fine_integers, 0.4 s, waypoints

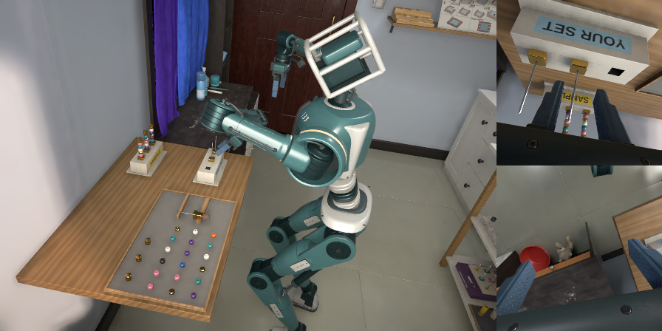R 302 -291 300, 0 0 -100, 0 100 0, 110. L 436 3 119, 64 12 -76, -19 98 0, 36. Base. Camera -13 1121 883, 23 -79 -57, -94 -34 10
30215,-29142,29963,-6,-31378,-65,11000,43578,319,11854,-2286,24213,837,3592,0,0,0

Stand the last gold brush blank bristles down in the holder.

30166,-29107,29869,-4,-31415,-7,11000,42807,5359,12854,-2564,27165,497,3592,-24,3,0
